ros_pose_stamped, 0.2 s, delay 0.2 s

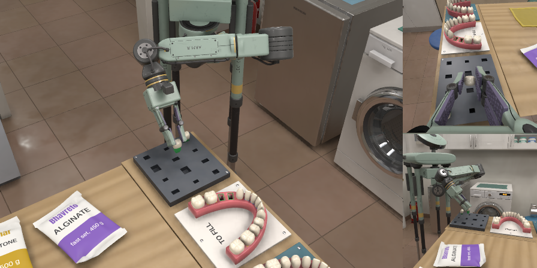R 673 -28 87, 61 38 -70, 53 -85 0, 23. Base. Camera 1604 106 933, -75 -5 -66, -8 100 1
pose: {position: {x: 0.6727, y: -0.0278, z: 0.0873}, orientation: {x: -0.885, y: -0.256, z: -0.373, w: 0.108}}
gripper: {position: 0.0234}
base: {forward: 0.0000, left: 0.0000, turn_left: 0.000}

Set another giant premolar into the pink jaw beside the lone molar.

pose: {position: {x: 0.6958, y: -0.0073, z: 0.1057}, orientation: {x: -0.914, y: -0.119, z: -0.385, w: 0.051}}
gripper: {position: 0.0000}
base: {forward: 0.0000, left: -0.0001, turn_left: 0.000}
